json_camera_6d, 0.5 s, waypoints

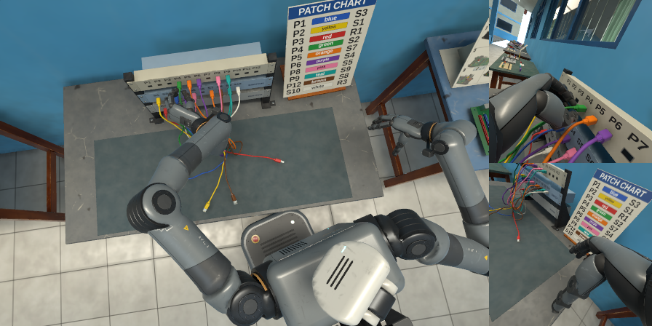R 485 -83 1011, -24 38 89, -56 -80 20, 96, tips 17 -13 122, 29 106 123, 6 107 125, -18 107 121. L -216 -234 981, -15 -80 58, 97 1 26, 10, tips 16 -34 123, 25 -59 123, 6 -61 124, -13 -41 64. Base. Camera 1196, 0 -21 -98
{"right": {"position": [0.485, -0.083, 1.011], "rotation": [-0.793, 0.455, -0.405, -0.561, -0.804, 0.196], "gripper": 0.096, "thumb": [0.017, -0.013, 0.122], "index": [0.029, 0.106, 0.123], "middle": [0.006, 0.107, 0.125], "ring": [-0.018, 0.107, 0.121]}, "left": {"position": [-0.216, -0.234, 0.981], "rotation": [0.209, -0.595, -0.776, 0.967, 0.005, 0.256], "gripper": 0.010, "thumb": [0.016, -0.034, 0.123], "index": [0.025, -0.059, 0.123], "middle": [0.006, -0.061, 0.124], "ring": [-0.013, -0.041, 0.064]}, "base": [0.000, 0.000, 0.000]}

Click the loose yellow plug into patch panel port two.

{"right": {"position": [0.485, -0.084, 1.012], "rotation": [-0.794, 0.454, -0.405, -0.561, -0.804, 0.197], "gripper": 0.096, "thumb": [0.017, -0.013, 0.122], "index": [0.029, 0.106, 0.124], "middle": [0.006, 0.107, 0.125], "ring": [-0.018, 0.107, 0.121]}, "left": {"position": [-0.204, -0.173, 0.932], "rotation": [0.089, -0.667, -0.740, 0.930, -0.211, 0.302], "gripper": 0.021, "thumb": [0.017, -0.028, 0.124], "index": [0.025, -0.065, 0.125], "middle": [0.006, -0.065, 0.125], "ring": [-0.013, -0.040, 0.067]}, "base": [0.000, 0.000, -0.001]}
